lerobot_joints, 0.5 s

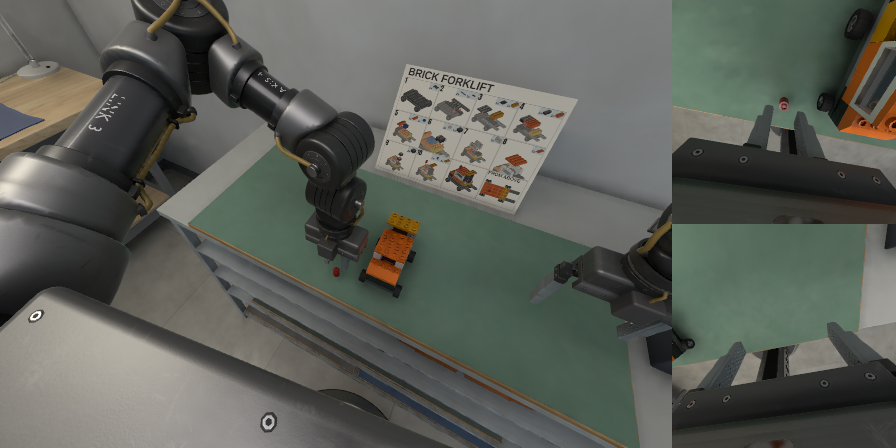R joints 121 43 -116 137 -71 12 9, 390 -280 170, 0 0 -100, -15 -99 0, 110. L joints 104 15 -115 125 -65 0 8, 404 123 76, 0 0 -100, -15 -99 0, 30. Torso joints 775. Base. Head 19 52. Camera 121 25 584, 59 20 -78, 33 -94 0
{"right_j1.pos": 121.2, "right_j2.pos": 43.3, "right_j3.pos": -116.2, "right_j4.pos": 136.9, "right_j5.pos": -71.3, "right_j6.pos": 12.5, "right_j7.pos": 8.9, "right_grip.pos": 100, "left_j1.pos": 104.4, "left_j2.pos": 15.4, "left_j3.pos": -115.0, "left_j4.pos": 124.8, "left_j5.pos": -64.8, "left_j6.pos": -0.2, "left_j7.pos": 7.8, "left_grip.pos": 27, "t1.pos": 774.8, "forward.pos": 0.0, "left.pos": 0.0, "turn_left.pos": 0.0, "pan.pos": 19.3, "tilt.pos": 51.7}

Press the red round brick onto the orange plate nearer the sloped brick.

{"right_j1.pos": 121.2, "right_j2.pos": 43.3, "right_j3.pos": -116.2, "right_j4.pos": 137.0, "right_j5.pos": -71.3, "right_j6.pos": 12.5, "right_j7.pos": 9.0, "right_grip.pos": 100, "left_j1.pos": 99.5, "left_j2.pos": 14.7, "left_j3.pos": -117.2, "left_j4.pos": 122.4, "left_j5.pos": -64.1, "left_j6.pos": -5.0, "left_j7.pos": 6.3, "left_grip.pos": 27, "t1.pos": 774.9, "forward.pos": 0.0, "left.pos": 0.0, "turn_left.pos": 0.0, "pan.pos": 19.2, "tilt.pos": 51.7}
